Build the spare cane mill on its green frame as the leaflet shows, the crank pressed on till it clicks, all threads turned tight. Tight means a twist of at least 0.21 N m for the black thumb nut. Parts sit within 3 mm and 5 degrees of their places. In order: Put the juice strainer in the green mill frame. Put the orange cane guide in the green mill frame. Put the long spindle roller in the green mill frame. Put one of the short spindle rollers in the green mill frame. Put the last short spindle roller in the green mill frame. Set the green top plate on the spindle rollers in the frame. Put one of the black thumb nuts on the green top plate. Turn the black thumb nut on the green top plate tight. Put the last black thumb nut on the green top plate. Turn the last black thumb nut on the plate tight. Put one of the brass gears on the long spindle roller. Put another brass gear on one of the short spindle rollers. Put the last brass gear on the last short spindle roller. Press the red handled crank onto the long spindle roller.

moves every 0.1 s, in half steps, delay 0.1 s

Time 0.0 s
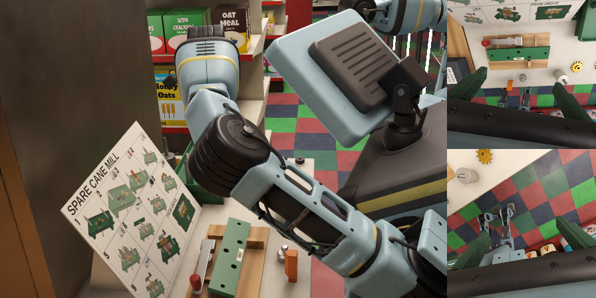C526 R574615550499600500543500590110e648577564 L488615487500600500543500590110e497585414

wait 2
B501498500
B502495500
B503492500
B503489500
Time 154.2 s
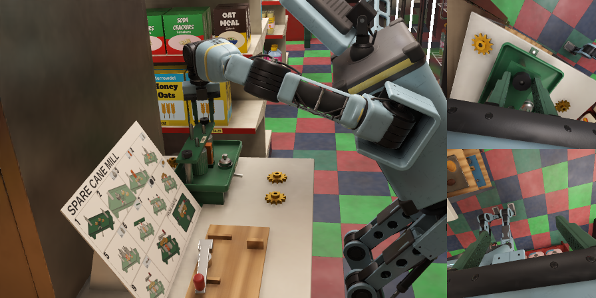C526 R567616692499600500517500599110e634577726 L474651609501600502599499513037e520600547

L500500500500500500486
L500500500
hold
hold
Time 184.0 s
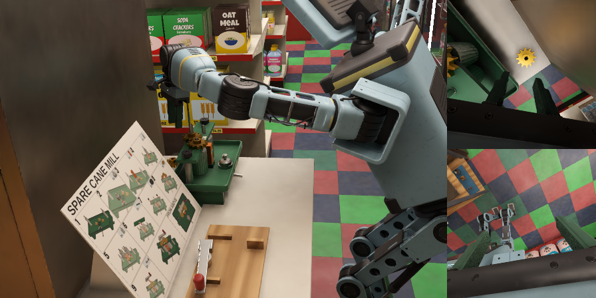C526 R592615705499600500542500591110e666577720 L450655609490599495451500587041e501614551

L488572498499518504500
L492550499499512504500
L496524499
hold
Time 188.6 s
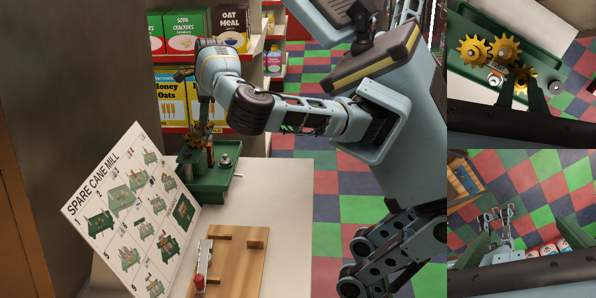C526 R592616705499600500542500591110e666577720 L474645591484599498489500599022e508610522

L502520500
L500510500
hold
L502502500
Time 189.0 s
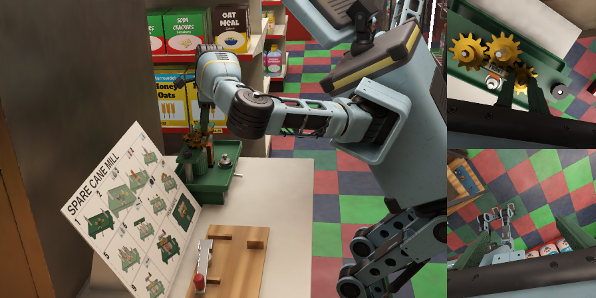C526 R592615705499600500542500591110e666577720 L474649591484599499489500599022e508612521

hold
L500500500500500500500
hold
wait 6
L500498500500500500511
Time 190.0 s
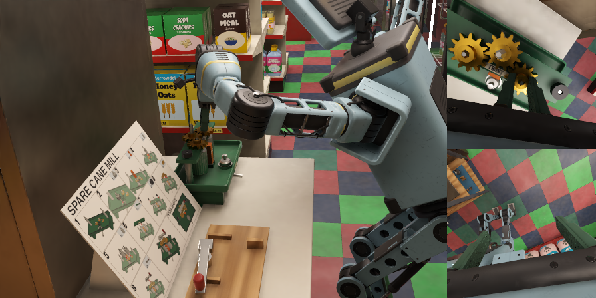C526 R592616705499600500542500591110e666577720 L474649591484599499489500599022e508612521

L500500500
hold
L499492496
L498476488500500500504
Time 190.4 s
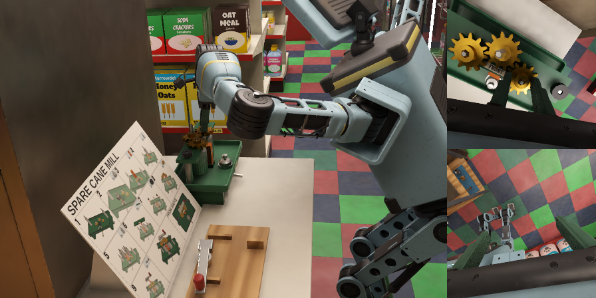C526 R592615705499600500542500591110e666577720 L474649591484599498489500599033e508612521

L499470472500492498500
L504478449501482494503
L504486424501474492500
L503486406501472492500
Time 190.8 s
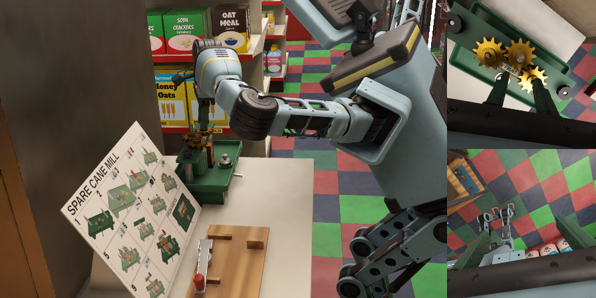C526 R592616705499600500542500591110e666577720 L474644583487599498480500598040e510611517

L504490400503472493500
L505496398501474494504
L504504398503470491500e543518438
L504512402507460491500
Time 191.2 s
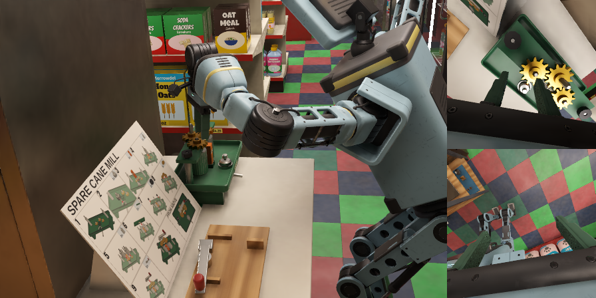C526 R592616705499600500542500591110e666577720 L475643559494600497457500590044e519616501

L504516402509456492500
L504518404507460493504
L504520402507464493500
L504522402507466493500
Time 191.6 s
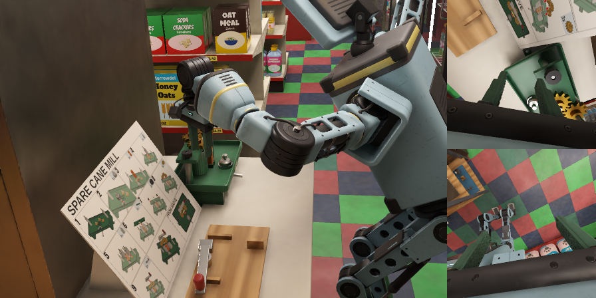C526 R592615705499600500542500591110e666577720 L476647537500600503432497573048e529623489

L504522400505466493500
L502520402505466493500
L503522404507462493500
L503524404509456492503
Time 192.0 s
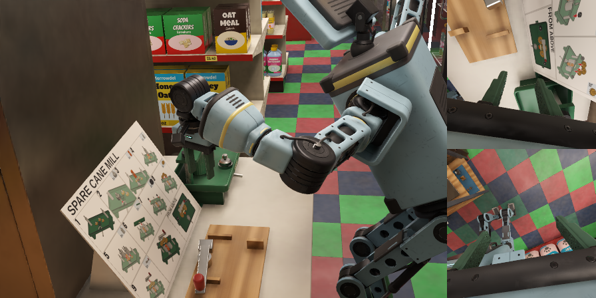C526 R592615705499600500542500591110e666577720 L476651519503600508417498556048e536627483

L503530404507458493500
L503536406505468495500
L503540410506476497500
L502546413506476499503
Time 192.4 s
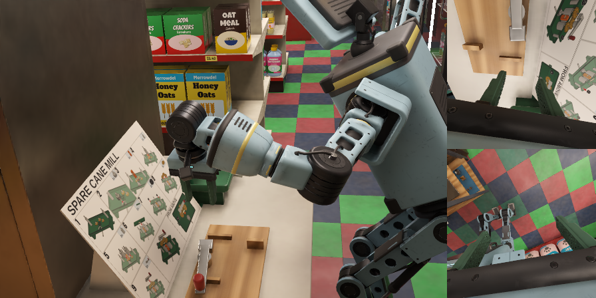C526 R592615705499600500542500591110e666577720 L477658498505599515405500531051e544631478

L501548417506476499500
L501548421506474499500
Re500500502 L501542435504476499500e513514494
L501530455504484499500
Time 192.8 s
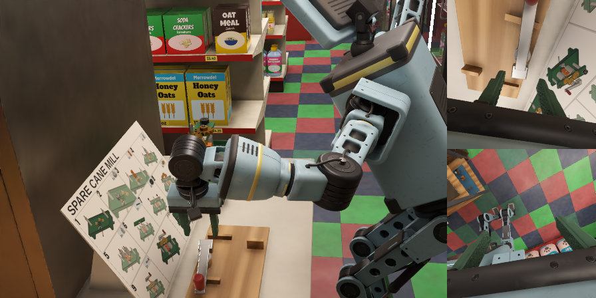C526 R592615705499600500542500591110e666577720 L477668480503598521401501512054e549634476

L498516476502492502500
L500506490500496500500
L500500498
hold
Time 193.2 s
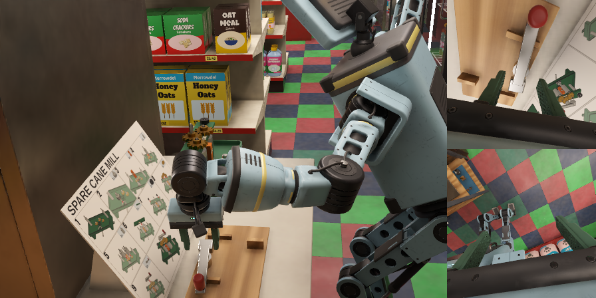C526 R592615705499600500542500591110e666577720 L477671476502597522400500506054e550635475

hold
L501510504
L501526508
L503538508500502500500
L501542508
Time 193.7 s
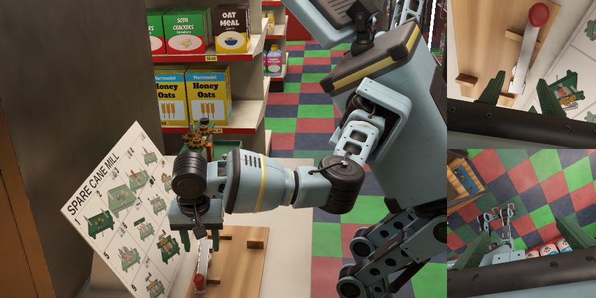C526 R592616705499600500542500591110e666577720 L477674476502598522400500506054e551636475

L501540508
L501534508
L501522506
hold
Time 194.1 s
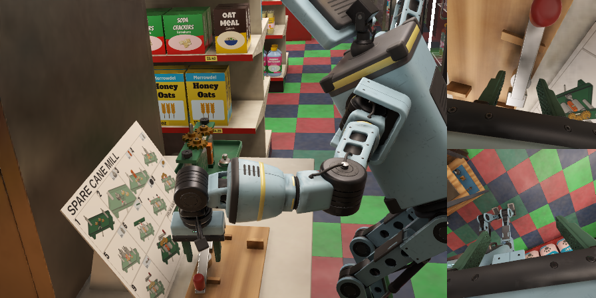C526 R592615705499600500542500591110e666577720 L477682478502598522400501507054e552637474

hold
L500500500500500500460
L500500500500500500460
L500500500500500500460
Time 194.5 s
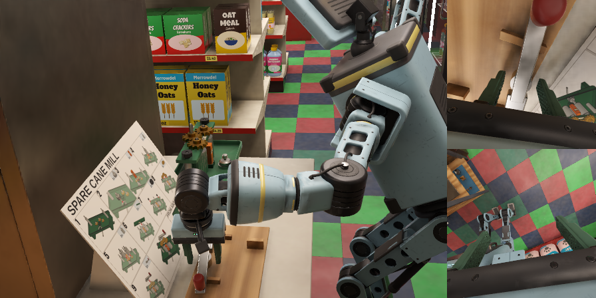C526 R592615705499600500542500591110e666577720 L477683479502597522400500507041e552637474

L500500500500500502466
hold
L500500500500500500500
hold
